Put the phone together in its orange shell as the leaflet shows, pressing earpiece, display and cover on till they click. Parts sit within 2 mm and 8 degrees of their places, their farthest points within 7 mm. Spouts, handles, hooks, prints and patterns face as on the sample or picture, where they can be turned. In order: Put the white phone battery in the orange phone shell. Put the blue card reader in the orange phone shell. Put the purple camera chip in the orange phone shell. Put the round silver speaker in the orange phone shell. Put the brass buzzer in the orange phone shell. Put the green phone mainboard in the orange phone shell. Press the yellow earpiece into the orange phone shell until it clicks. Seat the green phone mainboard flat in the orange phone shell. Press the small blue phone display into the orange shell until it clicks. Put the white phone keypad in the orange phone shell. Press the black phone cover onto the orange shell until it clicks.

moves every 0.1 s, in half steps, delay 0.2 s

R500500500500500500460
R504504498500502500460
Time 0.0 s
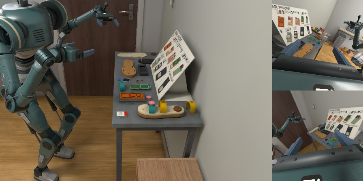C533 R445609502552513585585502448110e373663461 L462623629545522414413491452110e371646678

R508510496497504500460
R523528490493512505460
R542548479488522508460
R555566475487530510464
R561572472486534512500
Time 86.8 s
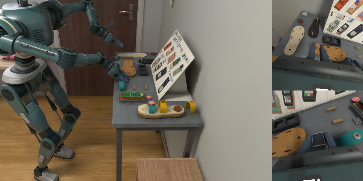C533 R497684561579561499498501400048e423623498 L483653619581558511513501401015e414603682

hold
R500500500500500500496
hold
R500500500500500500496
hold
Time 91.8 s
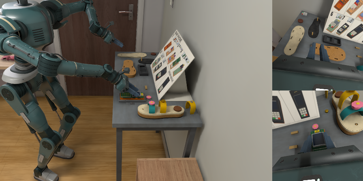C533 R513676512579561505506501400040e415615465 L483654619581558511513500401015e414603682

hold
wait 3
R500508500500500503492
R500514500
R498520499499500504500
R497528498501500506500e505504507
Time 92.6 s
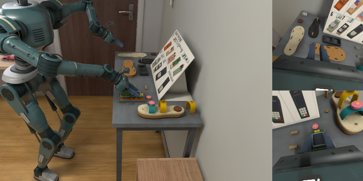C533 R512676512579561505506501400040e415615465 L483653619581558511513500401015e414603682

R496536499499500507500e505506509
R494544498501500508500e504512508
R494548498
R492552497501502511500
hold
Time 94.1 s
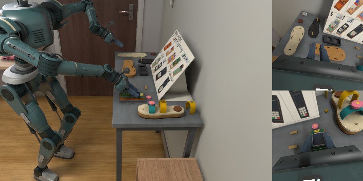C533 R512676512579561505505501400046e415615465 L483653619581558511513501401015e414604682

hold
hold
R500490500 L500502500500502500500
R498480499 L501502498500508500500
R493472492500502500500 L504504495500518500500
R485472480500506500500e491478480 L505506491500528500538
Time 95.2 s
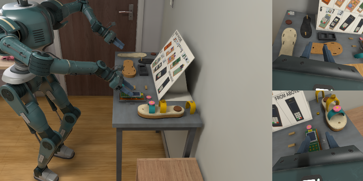C533 R501668500580560495493502400053e408610453 L484656617579559484480500402046e402605687

R424482412500526500500 L506510489500538503500
R423484411500526500500e434486445 L504508488500540503500
R424484412498526499500 L504508488500540500500
R426484413498526499500 L505506491500538500500
R429482416498524499500 L504506488500538500500
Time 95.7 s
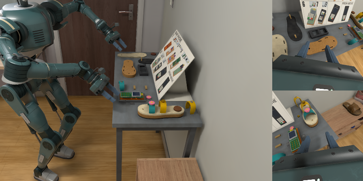C533 R482664477577559477470501404053e391607438 L486658614568560458448500415053e397605689

R429484416500524500500e428490466 L504506488502538501500
R431484420500524500500e425490469 L503508490502536501500
R429484419498524499500e424488473 L503508490500536500500
R426486416498524499500 L503508487500538500500
R424482412498526499500 L503506487500540500500
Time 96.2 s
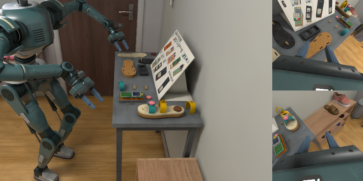C533 R463659455571558461451502413053e371605428 L487660611551560439424499436053e401604688

R424480412498526499500 L503504487500540500500
R424482412498526499500 L503506487502540501500
R426482413500526500500 L503506487501540498500
R429484419500524500500 L502508488501540498500
R434486425498522499500 L503508490502538501500e550498476
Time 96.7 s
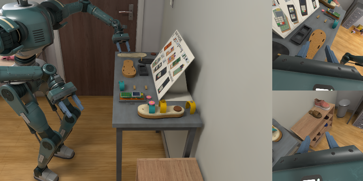C533 R443654432561557445432502427053e347604425 L488661608526561425406499466053e410605684

R451490446498518499500 L503508490502538501500e551496471
R472494468 L506506489501538498500
R488496486500504500500 L505508491501536498500
L502506491502532501500
L501506493502524501500
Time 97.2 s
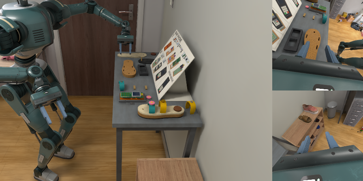C533 R432652420554557438424502435053e335604426 L489663606500562421400500500053e423605677

L501504496500514500500
L500502500500506500500
hold
hold
hold
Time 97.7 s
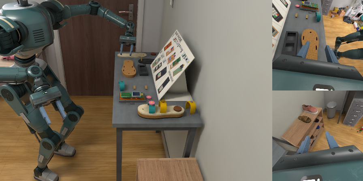C533 R432652420554557438423502436053e335604426 L489664605489562422401499513053e428606673

B504501502
B512504507
B523508513
B534511520
B543515525
L503502500 B551518530
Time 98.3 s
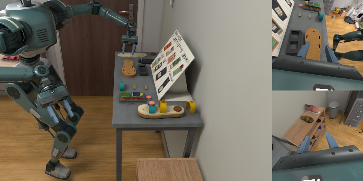C533 R445652423556557440426502433053e348604427 L496664610492562422400499509053e433606676

B557520534
B562522537
B564523538
B565523538
B564523538
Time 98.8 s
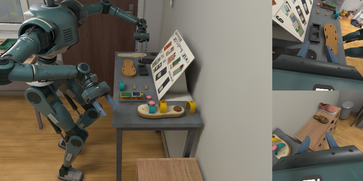C533 R494652440563557447435502424053e397604431 L521664631502562422400499497053e449606689

B561522536
B556520533
B549517529
B540514524
R498500499500500500500 B531510518
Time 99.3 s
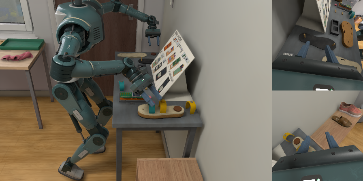C533 R540652463569557455444502417053e445604441 L543664656512562422401499484053e465606704

B520507512
B510503506
hold
hold
R498500499
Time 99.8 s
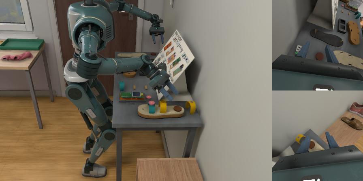C533 R554652471571557458448502415053e460604446 L549664665515562423402499480053e469606709

hold
hold
hold
L507504501
L516512502
L539530505
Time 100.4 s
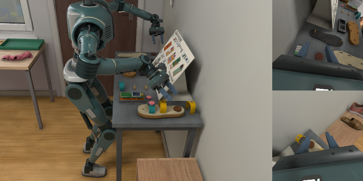C533 R554652471571557458448502415053e460604446 L549664664515562423402499480053e469606709

L561544507
L569554509
L567558509
L548552507
L528540504
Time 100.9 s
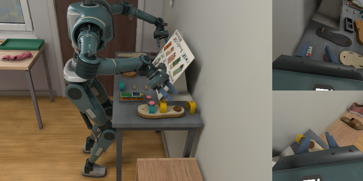C533 R554652471571557458448502415053e460604446 L562674666514562423402498481053e486614699

L512524502
L504510501501498498500
hold
hold
hold
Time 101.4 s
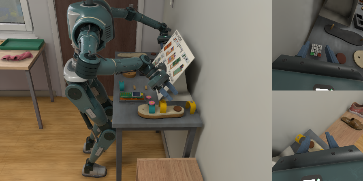C533 R554652471571557458448502415053e460604446 L567681667515562423402499480053e491618694

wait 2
L500504500
L498510499
L498520499
L500524500500500500496
L501520498
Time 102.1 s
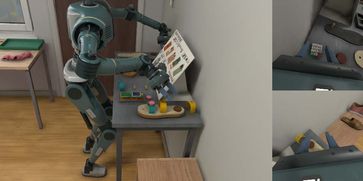C533 R554652471571557458448502415053e460604446 L567683667515562423402499480053e491619694

L500510500500500500496
L500504500
L500502500500500500496
hold
L500502500500500500496
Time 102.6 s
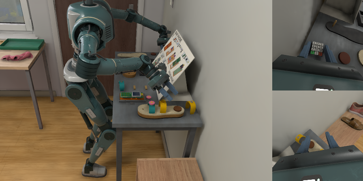C533 R554652471571557458448502415053e460604446 L567686667515562423402499480046e492621692

hold
hold
L500490500
L498478499
L494464495502498501500
L486456489502494501500
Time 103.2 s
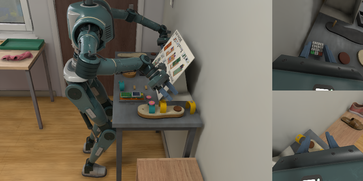C533 R554652471571557458448502415053e460604446 L567684667515562423402499480042e491620693

L473458476503488500500e446454552
L460462463504484501500e432448553
L447462451504480501500
L439458442506476502500
L431458435505472504500
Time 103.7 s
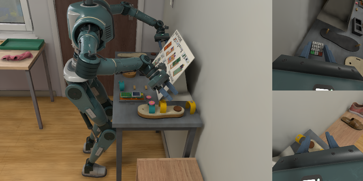C533 R554652471571557458448502415053e460604446 L561675661522565427405499470042e481611703

L428454433505472504500
L430454434505474504500
L437456438505474504500
L449466449503480502500
L468480470500488503500
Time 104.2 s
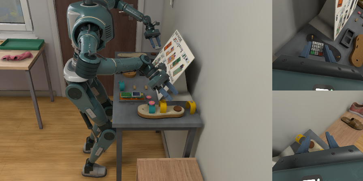C533 R554652471571557458448502415053e460604446 L542662643539569440416500446042e458600713

L486492486500494503500
L494498495
hold
L500500500
hold
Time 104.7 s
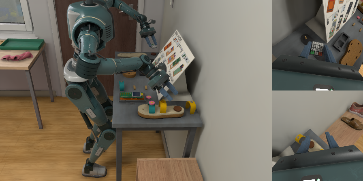C533 R554652471571557458448502415053e460604446 L537659639542570443419500441042e455599713

B499499500
B496496500
B492491500
B487486500
B483481500
B479476499
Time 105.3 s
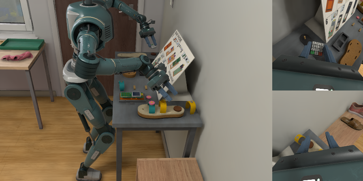C533 R552652468571557458448502415053e457604443 L535659637542570442419500441042e453599710

B476472499
B473469500
B470467500
B468465500
B467463499
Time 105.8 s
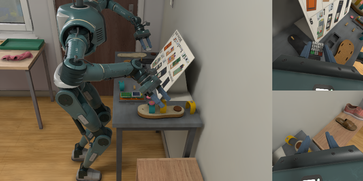C533 R542652455571557458448502415053e448604431 L526659623542570443419500441042e444599698

B467462499
B466461499
B466462500
B467463500
B469465500
